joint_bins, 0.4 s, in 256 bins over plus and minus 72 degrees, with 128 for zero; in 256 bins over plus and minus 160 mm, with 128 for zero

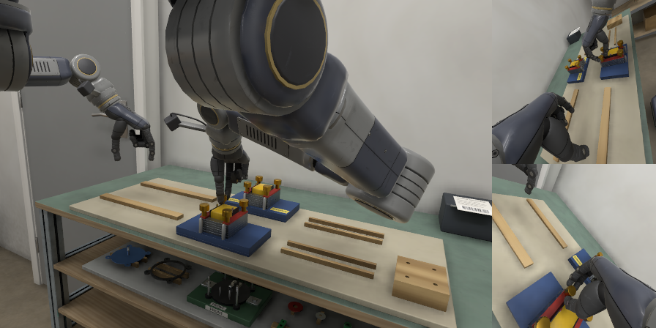R joints 20 60 -83 109 31 -87 58, 435 27 91, 0 0 -100, 93 37 0, 17, tips 15 28 124, 24 59 126, 6 59 126, -10 40 66, -22 39 60. L joints 84 84 -88 102 106 -62 -36, 436 300 144, 0 -1 -100, -64 77 0, 46, tips 15 -5 125, 15 -88 126, 7 -43 74, -10 -40 66, -22 -39 60. Torso joints 562. Base. Camera -157 -336 329, 86 45 -23, 47 -88 4

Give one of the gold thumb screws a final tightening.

122 128 129 127 123 118 142 0 130 153 119 126 118 123 127 116 123 128 128 126 129 128 125 128 128 128 128 128 128 128 120 128 128 128 128 128 128 128 128 128 128 128 128 128 128 128 128 128 128 128
